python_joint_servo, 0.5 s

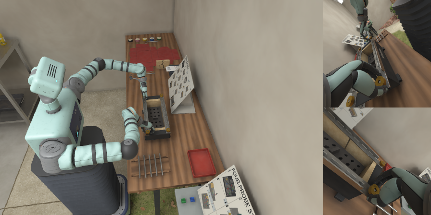R joints 86 17 -87 95 80 -105 142, 445 70 994, 0 0 -100, 99 -14 0, 26, tips 14 20 104, 20 58 105, 5 58 105. L joints 41 79 -47 81 145 -79 -55, 447 408 994, -1 1 -100, -25 97 1, 25, tips 16 -21 104, 20 -58 105, 6 -58 105. Torso joints 341. Base. Camera 428 -725 2026, 9 69 -72, 99 -13 0
right.servo_j([1.509, 0.296, -1.513, 1.650, 1.402, -1.839, 2.474])
right.gripper.move(0.026)
right.move_thumb(0.014, 0.020, 0.104)
right.move_index(0.020, 0.058, 0.105)
right.move_middle(0.005, 0.058, 0.105)
left.servo_j([0.709, 1.386, -0.827, 1.409, 2.538, -1.377, -0.964])
left.gripper.move(0.025)
left.move_thumb(0.016, -0.021, 0.104)
left.move_index(0.020, -0.058, 0.105)
left.move_middle(0.006, -0.058, 0.105)
torso.move(0.341)
base.move(0.000, 0.000, 0.000)

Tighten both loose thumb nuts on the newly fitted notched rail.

right.servo_j([1.417, 0.531, -1.469, 1.727, 1.215, -1.027, 1.133])
right.gripper.move(0.029)
right.move_thumb(0.013, 0.019, 0.104)
right.move_index(0.020, 0.061, 0.105)
right.move_middle(0.005, 0.060, 0.105)
left.servo_j([0.687, 1.630, -1.012, 1.856, 1.620, -0.611, 0.313])
left.gripper.move(0.027)
left.move_thumb(0.015, -0.019, 0.104)
left.move_index(0.020, -0.060, 0.105)
left.move_middle(0.006, -0.059, 0.105)
